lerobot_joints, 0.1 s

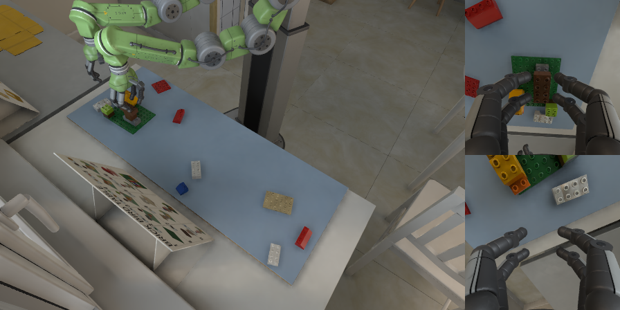R joints -2 15 51 40 130 135 137, 599 -181 102, 0 0 -100, 100 -10 0, 44, tips 19 -29 146, 18 30 146, -18 30 147, -18 -29 146. L joints -17 19 45 47 123 144 -16, 582 45 127, 0 0 -100, 91 41 0, 32, tips 18 24 146, 18 -24 146, -18 -25 146, -18 24 146. Torso joints 656. Base. Camera 744 884 919, -36 -46 -81, -83 55 6
{"right_j1.pos": -2.1, "right_j2.pos": 15.1, "right_j3.pos": 50.9, "right_j4.pos": 40.1, "right_j5.pos": 129.8, "right_j6.pos": 134.5, "right_j7.pos": 137.4, "right_grip.pos": 35, "right_thumb_x.pos": 18.6, "right_thumb_y.pos": -29.5, "right_thumb_z.pos": 146.2, "right_index_x.pos": 18.4, "right_index_y.pos": 30.1, "right_index_z.pos": 146.4, "right_middle_x.pos": -18.4, "right_middle_y.pos": 29.9, "right_middle_z.pos": 146.9, "right_ring_x.pos": -18.4, "right_ring_y.pos": -29.4, "right_ring_z.pos": 146.2, "left_j1.pos": -16.8, "left_j2.pos": 19.1, "left_j3.pos": 45.2, "left_j4.pos": 46.9, "left_j5.pos": 123.1, "left_j6.pos": 143.8, "left_j7.pos": -15.9, "left_grip.pos": 25, "left_thumb_x.pos": 18.2, "left_thumb_y.pos": 23.8, "left_thumb_z.pos": 146.0, "left_index_x.pos": 18.4, "left_index_y.pos": -24.3, "left_index_z.pos": 146.3, "left_middle_x.pos": -18.4, "left_middle_y.pos": -24.7, "left_middle_z.pos": 146.1, "left_ring_x.pos": -18.4, "left_ring_y.pos": 24.3, "left_ring_z.pos": 146.5, "t1.pos": 656.5, "forward.pos": 0.0, "left.pos": 0.0, "turn_left.pos": 0.0}

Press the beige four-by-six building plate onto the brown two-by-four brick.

{"right_j1.pos": -3.0, "right_j2.pos": 19.1, "right_j3.pos": 48.2, "right_j4.pos": 38.0, "right_j5.pos": 130.8, "right_j6.pos": 133.1, "right_j7.pos": 136.8, "right_grip.pos": 35, "right_thumb_x.pos": 18.6, "right_thumb_y.pos": -29.6, "right_thumb_z.pos": 146.2, "right_index_x.pos": 18.4, "right_index_y.pos": 30.2, "right_index_z.pos": 146.3, "right_middle_x.pos": -18.4, "right_middle_y.pos": 29.8, "right_middle_z.pos": 146.9, "right_ring_x.pos": -18.4, "right_ring_y.pos": -29.9, "right_ring_z.pos": 146.1, "left_j1.pos": -11.5, "left_j2.pos": 8.7, "left_j3.pos": 54.6, "left_j4.pos": 50.7, "left_j5.pos": 117.8, "left_j6.pos": 150.3, "left_j7.pos": -18.8, "left_grip.pos": 17, "left_thumb_x.pos": 18.2, "left_thumb_y.pos": 15.8, "left_thumb_z.pos": 144.0, "left_index_x.pos": 18.4, "left_index_y.pos": -11.7, "left_index_z.pos": 142.3, "left_middle_x.pos": -18.4, "left_middle_y.pos": -12.6, "left_middle_z.pos": 142.6, "left_ring_x.pos": -18.4, "left_ring_y.pos": 12.3, "left_ring_z.pos": 142.5, "t1.pos": 656.5, "forward.pos": 0.0, "left.pos": -0.1, "turn_left.pos": 0.0}
